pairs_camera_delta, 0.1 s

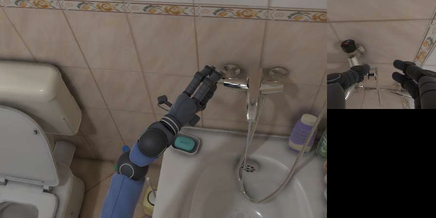R 144 -79 1232, 65 -64 39, -1 -53 -85, 51, tips 0 -37 176, 15 36 178, -15 36 178. Camera 2115, -12 -49 -86

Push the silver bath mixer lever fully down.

position x=+16 y=-6 z=-23 rotation rx=-8.5 ry=-2.1 rz=-0.5 thumb thumb_x=+0 thumb_y=+0 thumb_z=+0 index index_x=+0 index_y=+0 index_z=+0 middle middle_x=+0 middle_y=+0 middle_z=+0
